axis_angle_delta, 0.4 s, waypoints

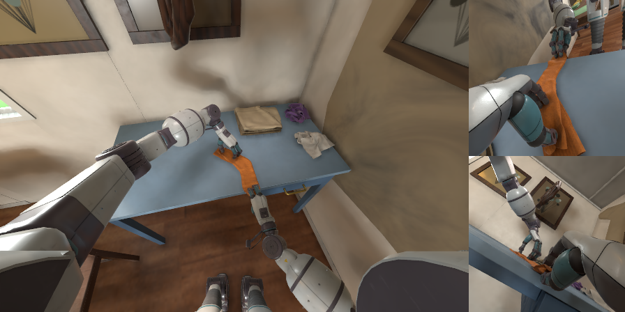R 438 -85 817, 83 18 -54, 52 12 84, 5, tips 21 44 153, 30 68 155, 6 69 155. L 684 34 822, 0 -1 -100, 52 85 -1, 63, tips 21 -17 153, 30 -100 154, 6 -100 154. Base. Head 0 52. Camera 101 0 1542, 62 0 -79, 0 -100 0

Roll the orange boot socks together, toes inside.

right position: -0.2 0.0 -0.2; rotation: 0.42 0.44 -0.79 0.6; gripper: 0.1; thumb: 0.0 0.8 -0.1; index: 0.0 -0.9 -0.2; middle: 0.0 -0.8 -0.1
left position: 0.0 0.0 -0.3; rotation: 0.42 0.90 -0.08 0.5; thumb: 0.0 0.1 0.1; index: -0.1 0.0 0.1; middle: 0.0 0.0 0.1
base: 0.0 0.0 0.0
head: 0.1 0.0
